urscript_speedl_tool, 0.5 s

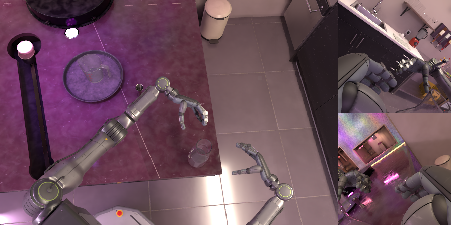R 381 1297 303, -92 31 23, 23 -5 97, 114, tips 18 -13 147, 25 124 148, 5 124 150, -15 126 145, -34 123 122. L 178 1261 461, 20 27 -94, -97 -4 -22, 89, tips 18 -2 148, 25 -109 149, 5 -109 149, -15 -110 144, -32 -108 129. Camera 1479, 4 92 38, 100 -5 0

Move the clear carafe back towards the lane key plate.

speedl(in_tool([0.000, -0.001, -0.001, 0.00, 0.00, 0.00]), a=5) # right
rq_move(0) # right
set_thumb([0.000, 0.000, 0.000]) # right
set_index([0.000, 0.000, 0.000]) # right
set_middle([0.000, 0.000, 0.000]) # right
set_ring([0.000, 0.000, 0.000]) # right
set_little([0.000, 0.000, 0.000]) # right
speedl(in_tool([0.034, -0.015, 0.063, -0.06, 0.26, 0.07]), a=5) # left
rq_move(57) # left
set_thumb([0.000, 0.000, 0.000]) # left
set_index([0.000, 0.000, 0.000]) # left
set_middle([0.000, 0.000, 0.000]) # left
set_ring([0.000, 0.000, 0.000]) # left
set_little([0.000, 0.000, 0.000]) # left
